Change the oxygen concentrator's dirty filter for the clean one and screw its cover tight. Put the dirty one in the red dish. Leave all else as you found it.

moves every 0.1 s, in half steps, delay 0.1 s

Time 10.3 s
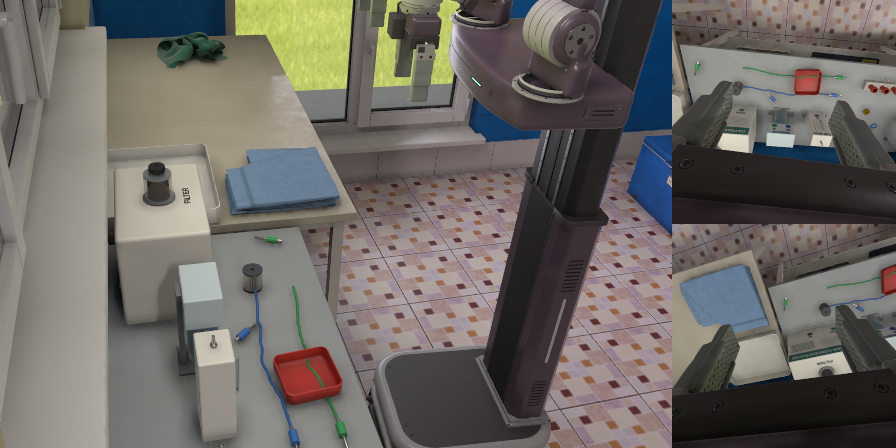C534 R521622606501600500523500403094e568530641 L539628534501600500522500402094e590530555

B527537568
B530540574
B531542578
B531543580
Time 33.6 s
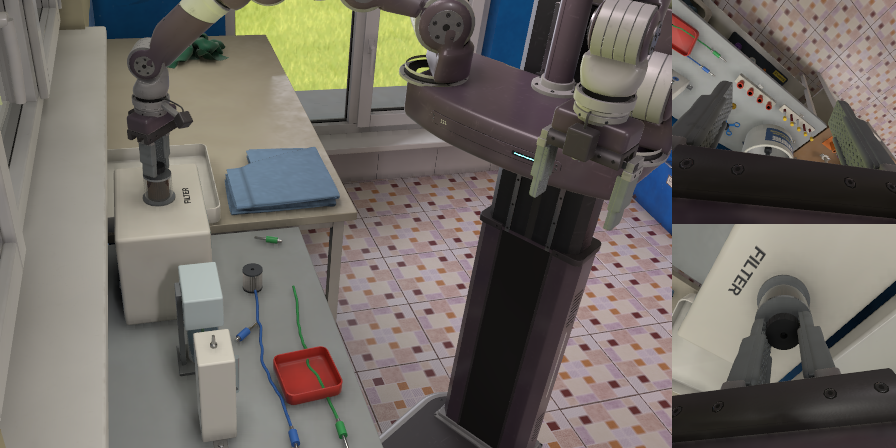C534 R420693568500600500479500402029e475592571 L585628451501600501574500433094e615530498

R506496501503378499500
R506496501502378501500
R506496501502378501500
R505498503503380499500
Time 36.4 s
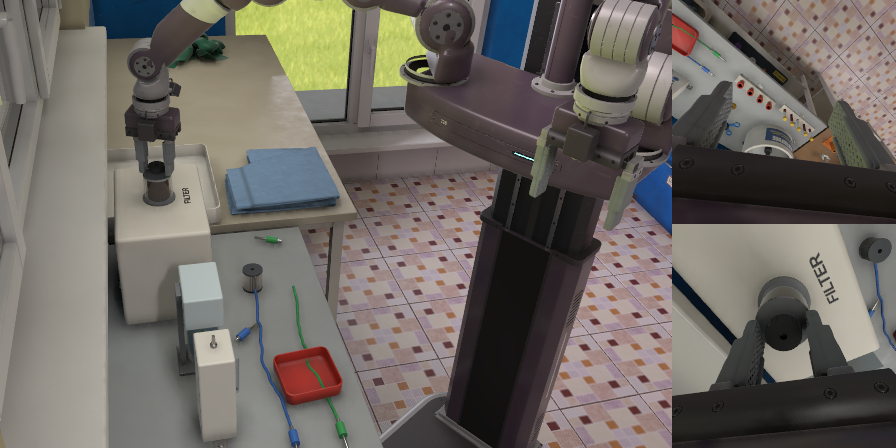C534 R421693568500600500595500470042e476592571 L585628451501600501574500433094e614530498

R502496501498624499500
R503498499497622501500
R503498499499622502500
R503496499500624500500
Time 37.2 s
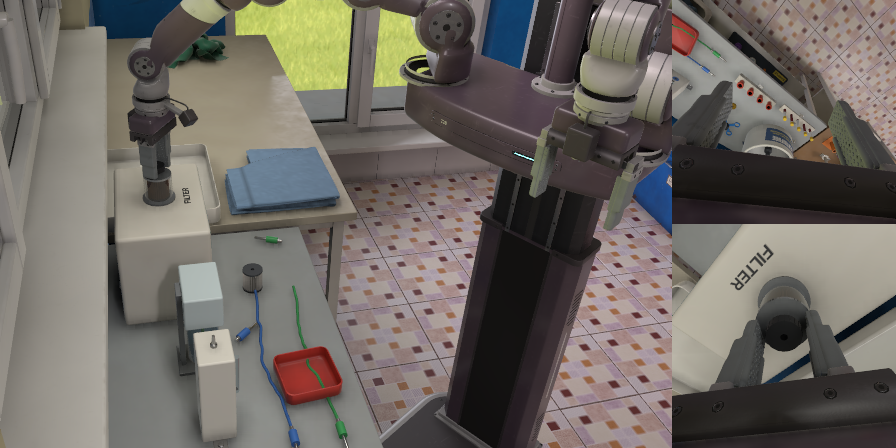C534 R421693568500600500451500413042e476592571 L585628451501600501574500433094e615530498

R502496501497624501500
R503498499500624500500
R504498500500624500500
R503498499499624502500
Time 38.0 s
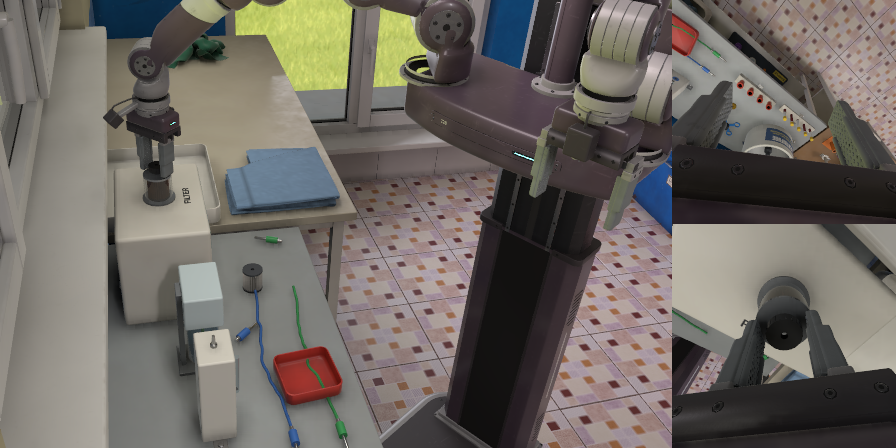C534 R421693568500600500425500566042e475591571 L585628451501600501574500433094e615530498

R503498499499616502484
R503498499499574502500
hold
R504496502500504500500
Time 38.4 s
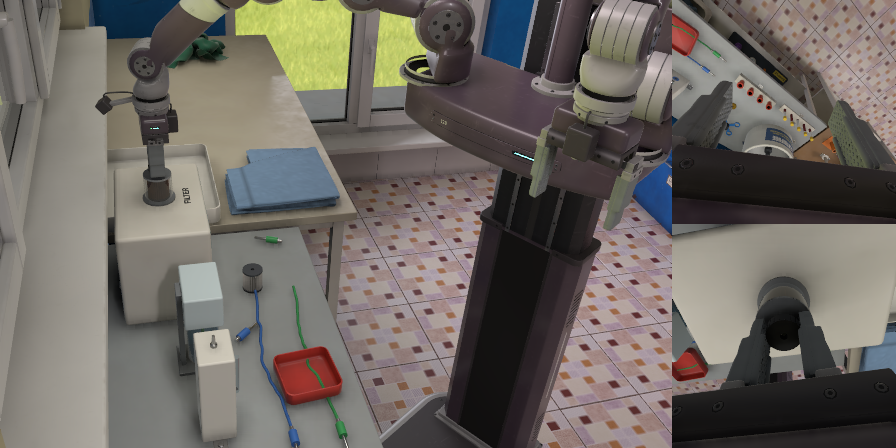C534 R421693568500600500472500596030e475591571 L585628451501600501574500433094e615530498

R504496502500500500495
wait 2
R504496500500452500500
R504496500500402500500
R504496500500380500500
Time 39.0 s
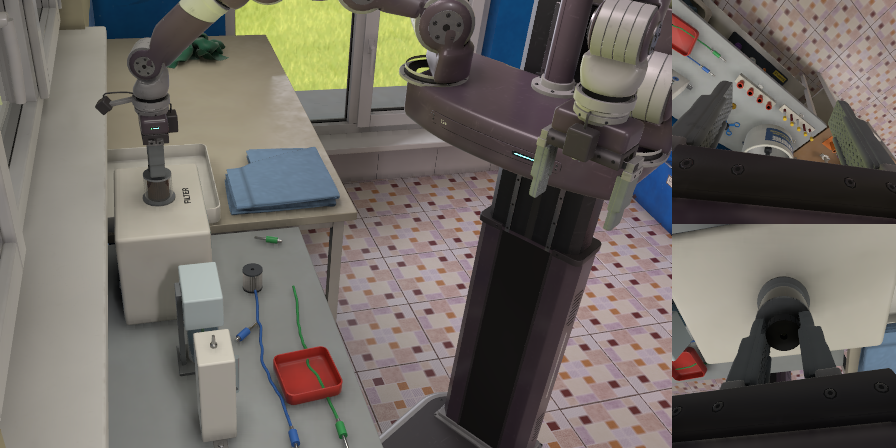C534 R421693568500600500451500587030e475591571 L585628451501600501574500433094e615530498

R504496502501378498500
R502496501503378499500
R503496499502378501500
R503496499500378500500
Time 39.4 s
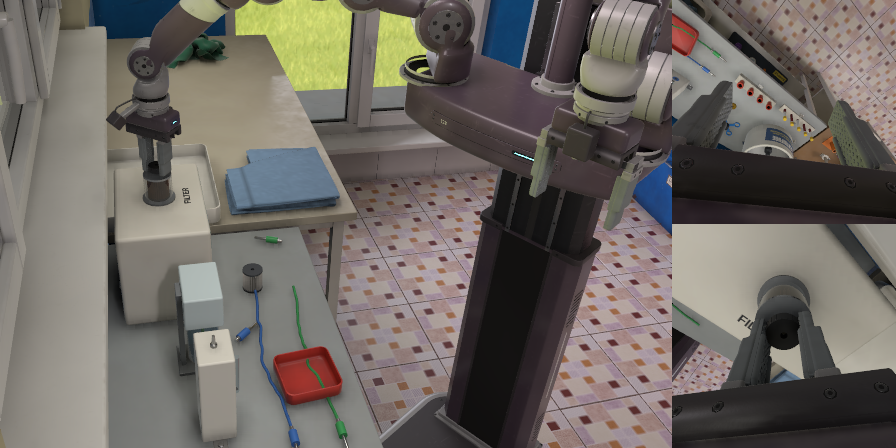C534 R421693569500600500402500518029e475591571 L585628451501600501574500433094e615530498

R503496499500378500500
R503496499500380500500
R504496500500380500500
R504496500500378500500
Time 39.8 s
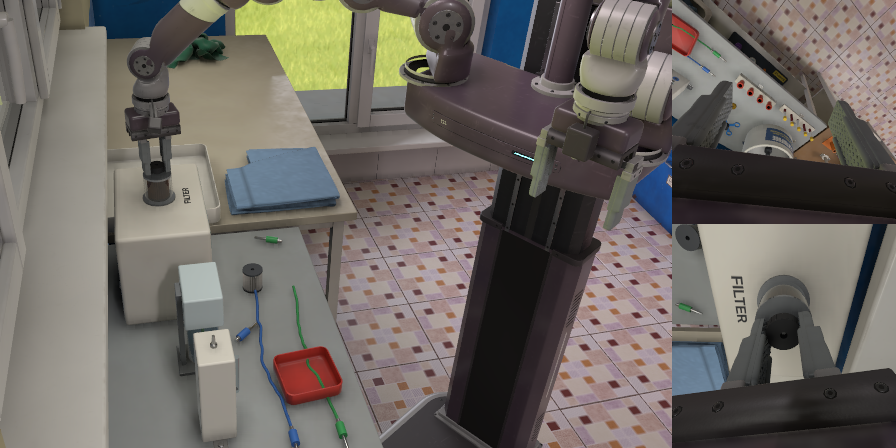C534 R420693569500600500423500436029e475591571 L585628451501600501574500433094e615530498

R504496500502378501500
R504496500502378501500
R504496500503378499500
R506496501503378499500
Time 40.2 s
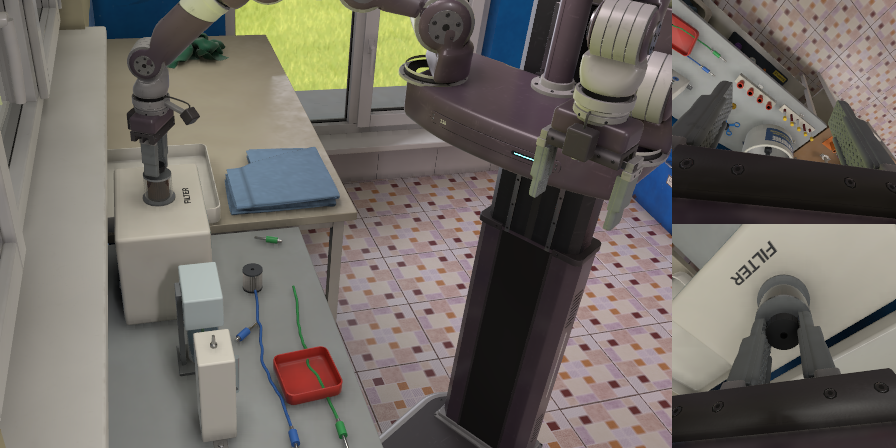C534 R420693568500600499500499400029e475591571 L585628451501600501574500433094e615530498

R506496501503378499500
R506496501503378499500
R505496503503378499500
R505496503503378499500
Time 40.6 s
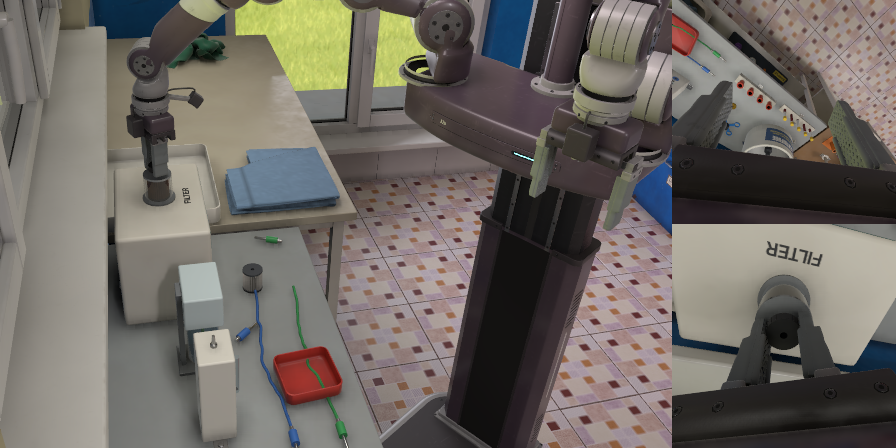C534 R420692568500600499577500436029e475591571 L585628451501600501574500433094e615530498

R504496502502378501500
R504496502502378501500
R504496502502378501500
R504496502502378501500
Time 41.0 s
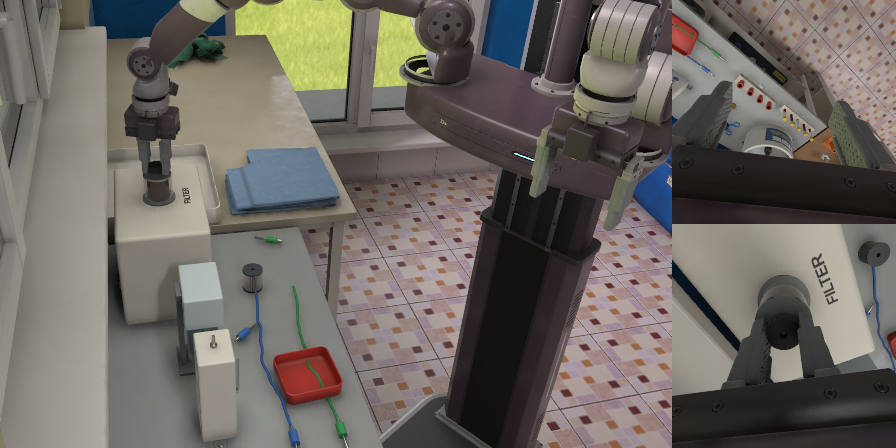C534 R421692568500600499598500519029e475591571 L585628451501600501574500433094e615530498

R503496504502378501500
R503496504502378501500
R501496503502386501500
R502498501502418501500
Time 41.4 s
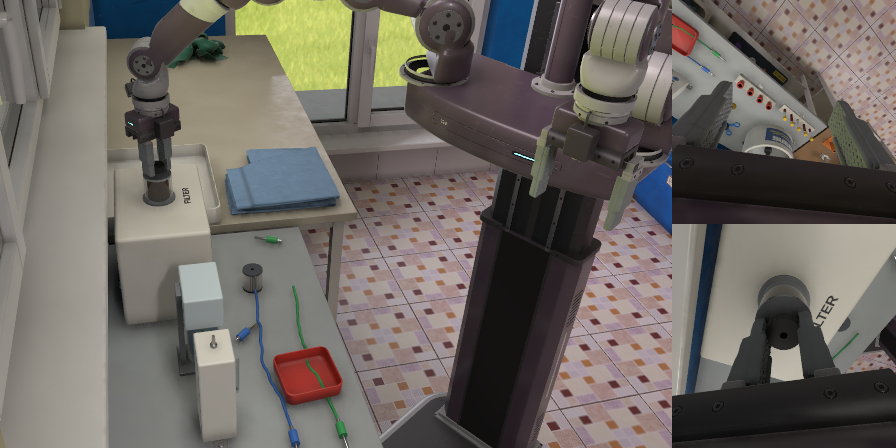C534 R421692568501600500549500587029e475592571 L585628451501600501574500433094e615530498

R502498501501454503513
R502498501502480501500
hold
hold
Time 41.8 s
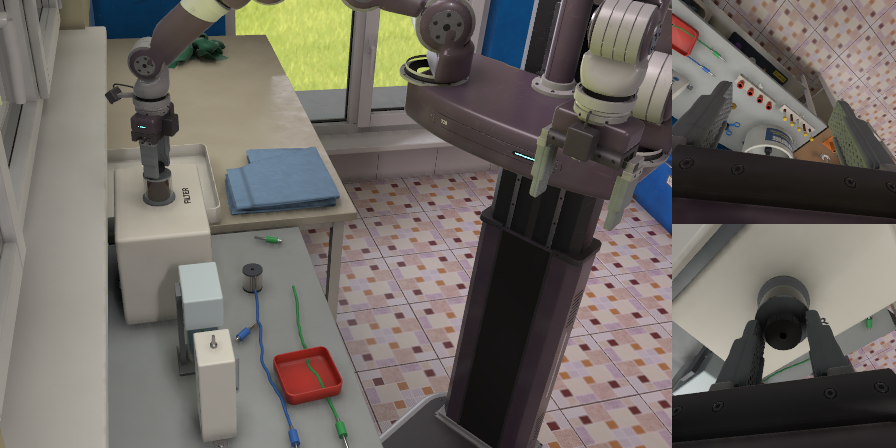C534 R421692568500600500519500598042e475592571 L585628451501600501574500433094e615530498

hold
hold
R504496502499550502500
R502496501499600502500
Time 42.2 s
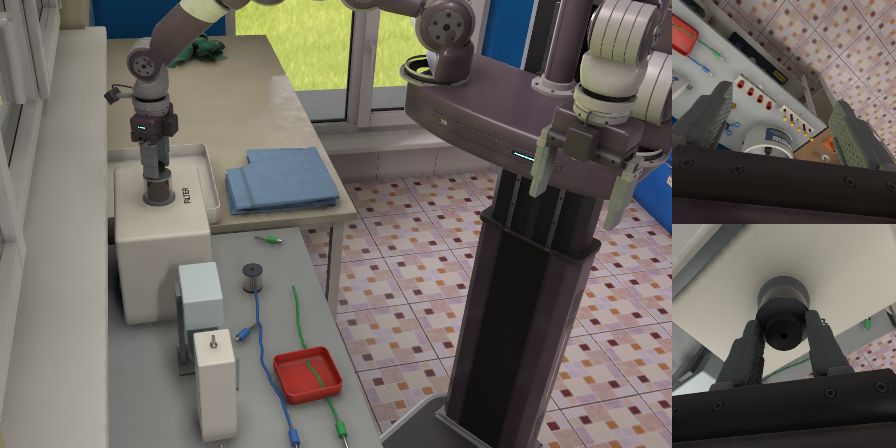C534 R421692568500600500532500595042e475591571 L585628451501600501574500433094e615530498

R502496501499622502500
R503498499500622500500
R504498500498624499500
R503498499499624502500
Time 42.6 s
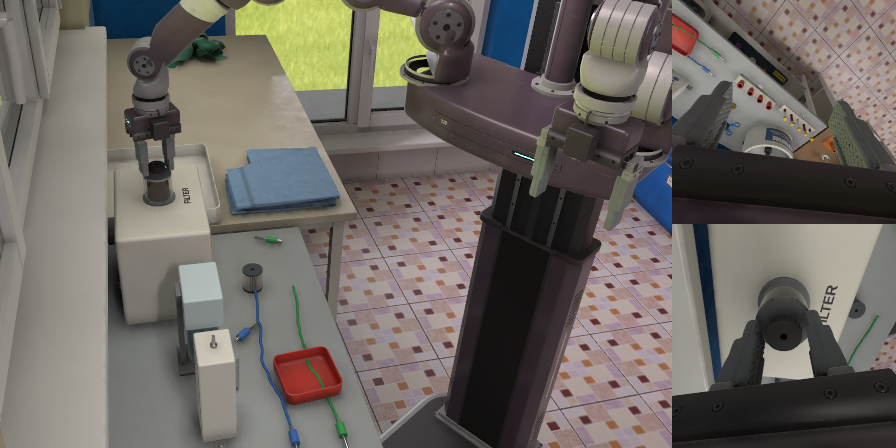C534 R421692568500600500593500536042e475592571 L585628451501600501574500433094e615530498

R503496499499624502500
R504496500500622500500
R504498502498622499500
R502498501499624502500
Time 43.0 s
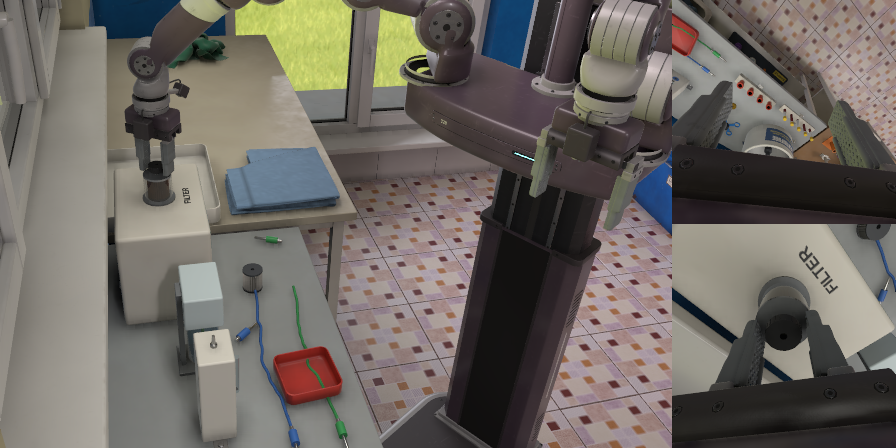C534 R421692568500600500587500450042e475591571 L585628451501600501574500433094e615530498

R503498499499624502500
R503496499500624500500
R504496500498622499500
R503498499497622501500
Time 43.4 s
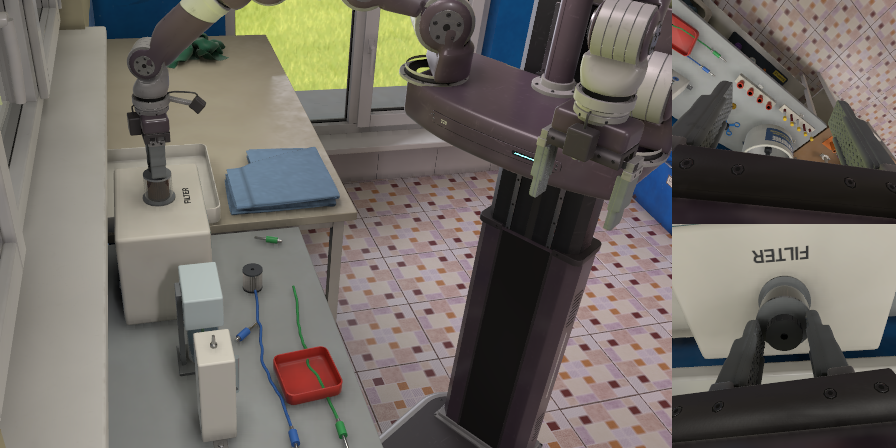C534 R421692568500600500515500401042e475592571 L585628451501600501574500433094e615530498

R503498499499624502500
R502498501500624500500
R502496501500624500500
R504496500499622502500
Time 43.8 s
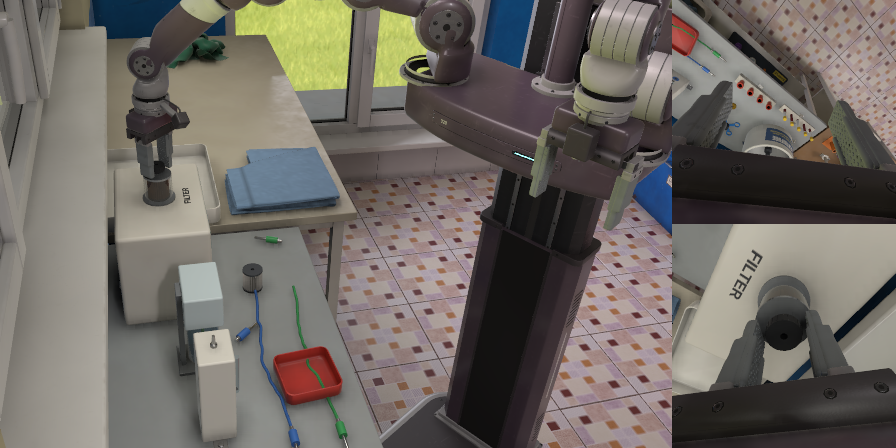C534 R420692568500600500433500426042e475592571 L585628451501600501574500433094e615530498

R504498500499622502500
R504498500499616502484
R502496501499574502500
R503496499500528500500
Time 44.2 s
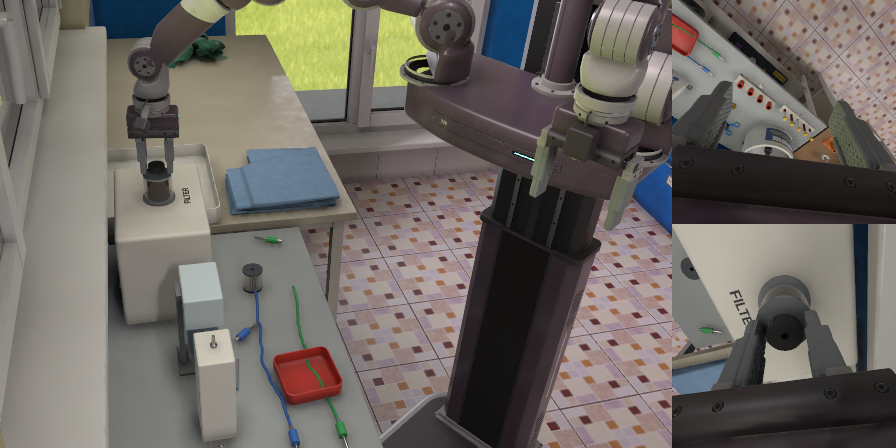C534 R421692568500600500400500492031e476591571 L585628451501600501574500433094e615530498

hold
R504496500500492500500
R504496500500454500493
R504496500500414500504
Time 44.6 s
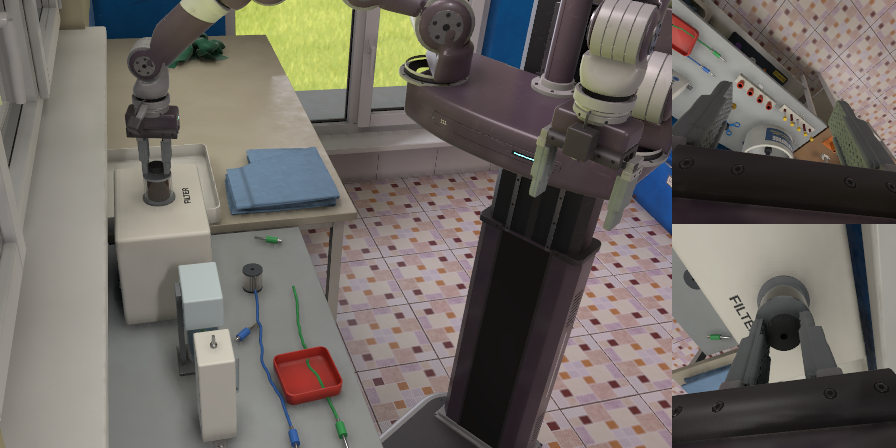C534 R421692568500600500402500481031e476591571 L585628451501600501574500433094e615530498

R504496500500392500500
R504496500501388498500
R504496500501386498500
R504496500500386500500
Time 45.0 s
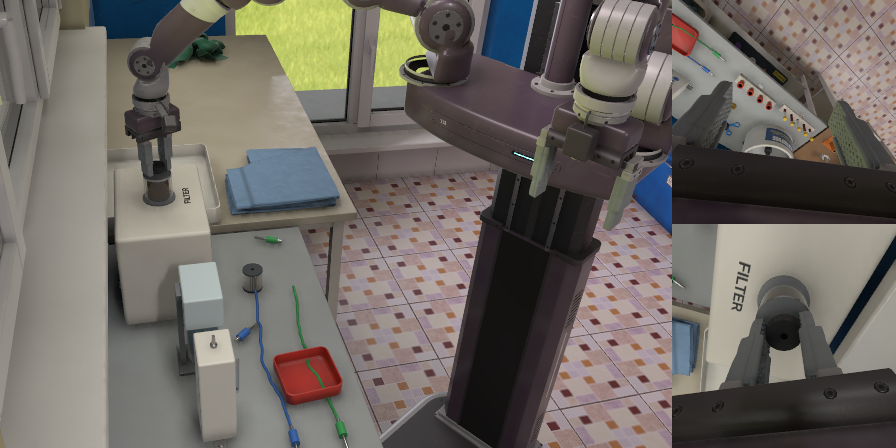C534 R421692568500600500444500417031e476591571 L585628451501600501574500433094e615530498

R504496500502386501500
R504496500503386499500
R504496500503386499500
R504496500503388499500
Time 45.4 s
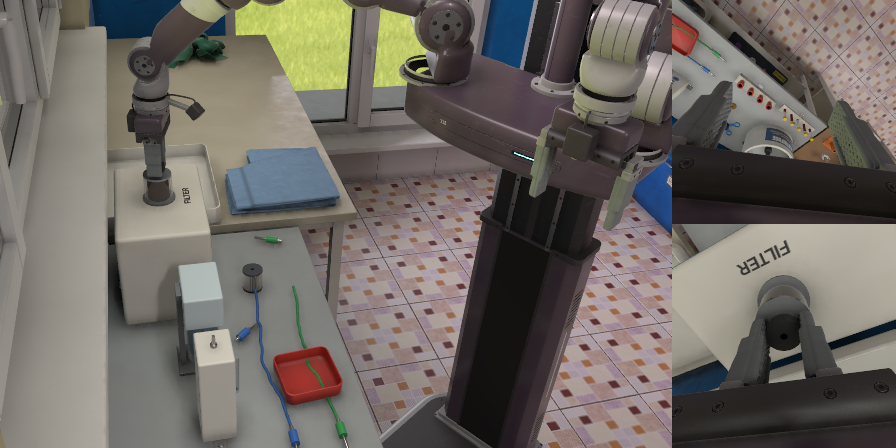C534 R421692568500600499523499403031e476591571 L585628451501600501574500433094e615530498

R504496500502388501500
R504494502502386501500
R504494502502386501500
R504494502502386501500
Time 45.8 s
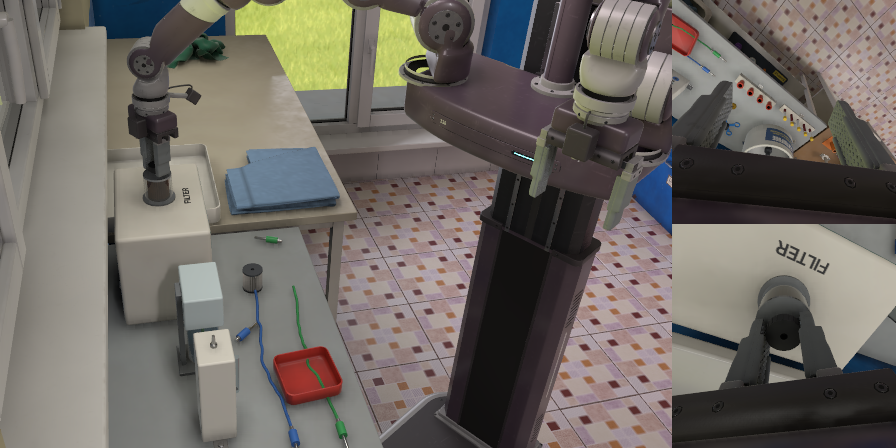C534 R421692568500600499587499450031e476591572 L585628451501600501574500433094e615530498

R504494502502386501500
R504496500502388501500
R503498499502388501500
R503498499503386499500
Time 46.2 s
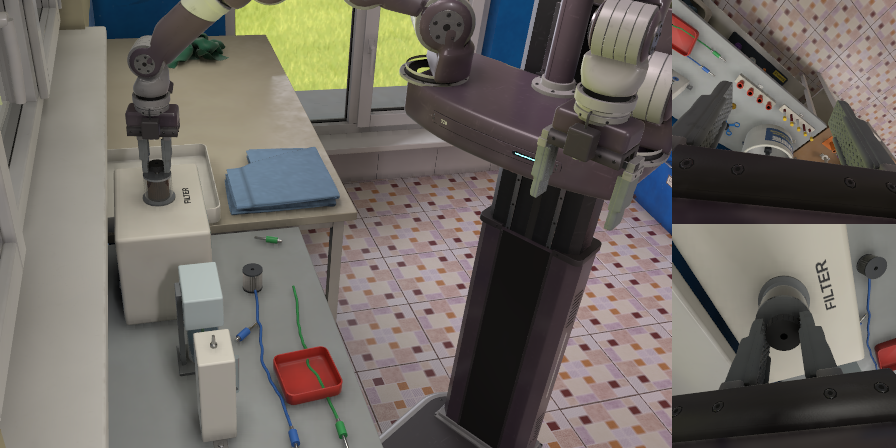C534 R421692568500600500596500529031e476591571 L585628451501600501574500433094e615530498

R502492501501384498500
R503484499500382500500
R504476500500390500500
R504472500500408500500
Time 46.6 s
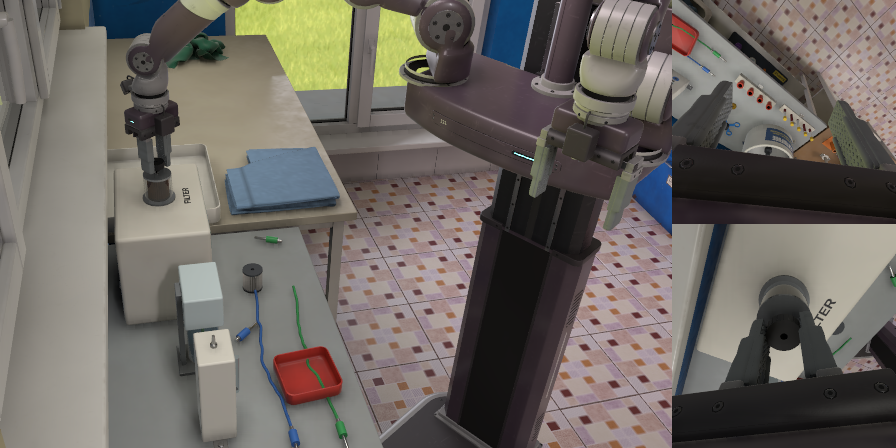C534 R421690568500600500543500590031e476590571 L585628451501600501574500433094e615530498

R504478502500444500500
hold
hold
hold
